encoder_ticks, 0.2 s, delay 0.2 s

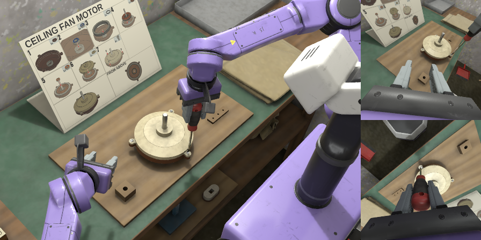R joints 136 39 61 117 91 94 -114, 416 -119 1048, 5 -2 -100, 45 89 0, 33. L joints 74 77 106 127 91 45 -29, 482 132 1027, 40 -73 -56, -88 -48 1, 42. Torso joints 730. Base. Camera -27 532 1924, 39 -53 -75, -74 -66 8
3594,2487,2746,3384,3085,3112,749,33,2895,2921,3255,3498,3087,2556,1713,42,730,0,0,2048

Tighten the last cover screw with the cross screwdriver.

3586,2487,2742,3387,3080,3103,755,0,2895,2921,3255,3498,3087,2556,1713,42,730,0,0,2048
